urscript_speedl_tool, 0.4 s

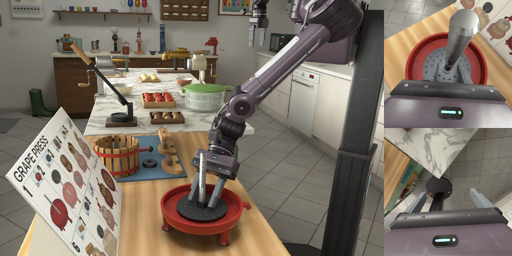R 312 105 1650, 0 100 0, 57 0 82, 110. L 37 426 737, -34 76 -55, -85 -1 52, 46. Base. Camera 500, 1 31 95, 100 -3 0

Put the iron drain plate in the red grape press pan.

speedl(in_tool([0.001, -0.001, 0.000, 0.00, 0.00, 0.00]), a=5) # right
rq_move(0) # right
speedl(in_tool([-0.001, 0.002, -0.066, 0.00, 0.00, 0.00]), a=5) # left
rq_move(147) # left
set_base([0.000, 0.000, 0.000])
